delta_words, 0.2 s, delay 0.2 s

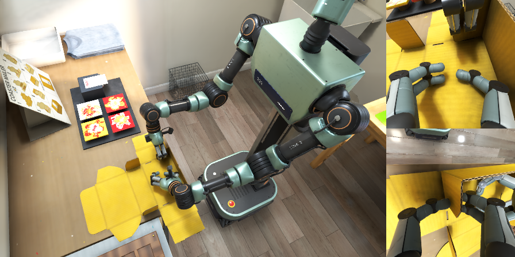R -78 999 541, 18 92 -36, 41 -40 -82, 2, tips 0 -9 126, 12 10 129, -12 10 131. L -70 1016 458, -43 63 65, 90 23 37, 18, tips 0 18 129, 12 -18 131, -12 -17 130. Base. Camera 1028, 6 82 58, 100 -7 0

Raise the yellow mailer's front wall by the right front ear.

R left 2 down 3 near 1 tipaway 0 open 3t500500498i500501500m500502500 L right 5 down 20 away 2 tipleft 1 open 8t500508504i500500500m500500501 B500500500
